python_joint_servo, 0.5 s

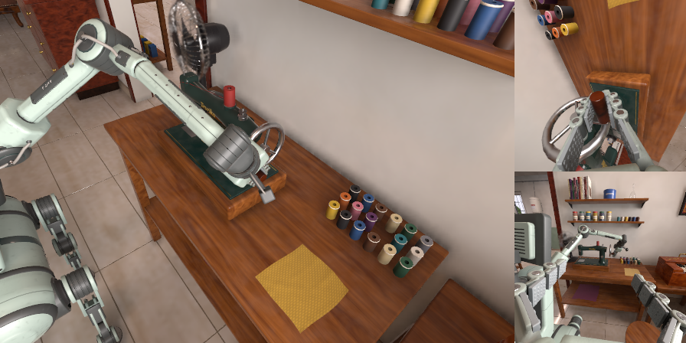R joints 66 39 -9 105 -48 80 -7, 423 -105 428, -12 99 -7, 97 10 -20, 116. L joints -29 135 8 73 -79 92 1, 482 649 185, -27 55 -79, -1 -82 -57, 19. Torso joints 231. Camera 848 309 682, -53 48 -70, 64 77 5
right.servo_j([1.151, 0.678, -0.157, 1.833, -0.834, 1.390, -0.127])
right.gripper.move(0.116)
left.servo_j([-0.514, 2.352, 0.137, 1.278, -1.383, 1.611, 0.018])
left.gripper.move(0.019)
torso.move(0.231)

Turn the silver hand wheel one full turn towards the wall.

right.servo_j([1.147, 0.681, -0.152, 1.836, -0.831, 1.391, -0.129])
left.servo_j([-0.482, 2.408, 0.162, 1.129, -1.357, 1.707, -0.130])
left.gripper.move(0.014)
